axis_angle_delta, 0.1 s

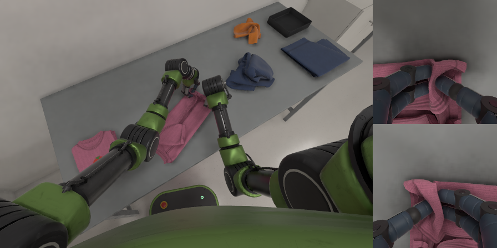R 559 -218 17, 5 5 -100, -83 56 -1, 4, tips 0 -9 140, 12 11 143, -12 12 144. L 637 -139 17, -5 -5 -100, 54 -84 2, 3, tips 0 9 141, 12 -11 143, -12 -11 143. Base. Camera 95 -12 772, 43 -8 -90, -18 -98 0

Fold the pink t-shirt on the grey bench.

right position: -0.3 0.2 -0.3; rotation: -0.02 0.99 -0.13 0.1; gripper: 0.5; thumb: 0.0 -0.2 0.3; index: 0.0 0.0 0.1; middle: 0.0 -0.1 0.1
left position: -0.3 0.3 -0.3; rotation: 0.50 0.83 -0.25 0.2; gripper: 0.5; thumb: 0.0 0.1 0.2; index: 0.0 -0.1 0.1; middle: 0.0 -0.1 0.1
base: 0.0 0.0 0.0
